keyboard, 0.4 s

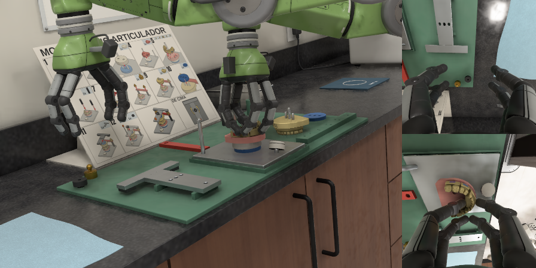R 57 253 985, -6 98 -18, 74 -8 -66, 16, tips 19 -13 145, 18 19 147, -18 7 146, -18 -8 146. L -213 183 895, 0 100 0, -67 0 -74, 80, tips 18 48 147, 18 -48 147, -18 -48 147, -18 48 146. Base. Camera 327, -3 25 97, 99 13 0

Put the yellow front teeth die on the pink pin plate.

R> z18 thumb 0 -10 1 index 0 7 0 middle 0 13 0 ring 0 -12 1
